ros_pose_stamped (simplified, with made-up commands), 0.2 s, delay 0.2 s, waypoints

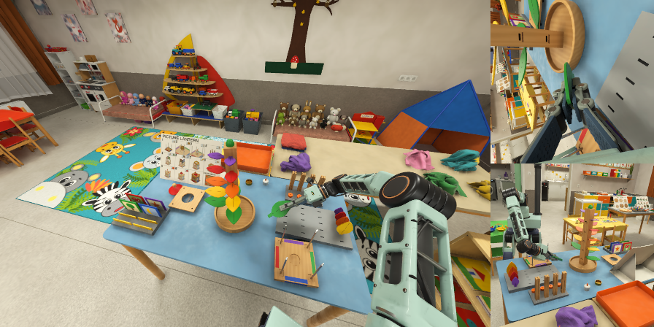R 490 265 119, -50 68 -54, 57 -20 -79, 3. Base. Camera -8 179 793, 65 40 -64, 52 -85 0
pose: {position: {x: 0.4904, y: 0.2654, z: 0.1186}, orientation: {x: -0.773, y: -0.413, z: 0.068, w: 0.476}}
gripper: {position: 0.0027}
base: {forward: 0.0000, left: 0.0000, turn_left: 0.000}

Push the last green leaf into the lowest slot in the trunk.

pose: {position: {x: 0.4950, y: 0.3152, z: 0.1086}, orientation: {x: -0.773, y: -0.286, z: 0.100, w: 0.557}}
gripper: {position: 0.0000}
base: {forward: 0.0005, left: 0.0005, turn_left: 0.000}
